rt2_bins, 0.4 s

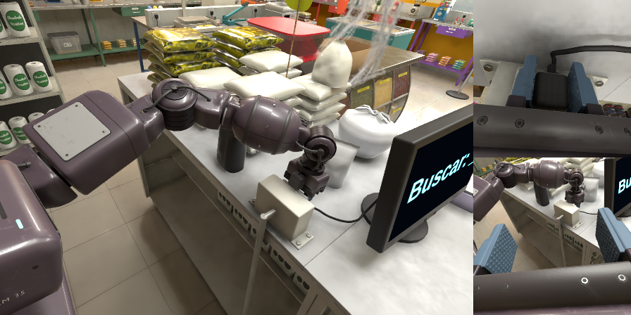R 338 -288 391, 66 74 -7, 75 -66 3, 94. L 730 31 45, -14 0 -99, 2 -100 0, 35. Camera 288 -226 548, 51 60 -62, 79 -61 6

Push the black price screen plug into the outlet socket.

0 128 128 128 128 128 128 0 143 128 128 128 128 128 185
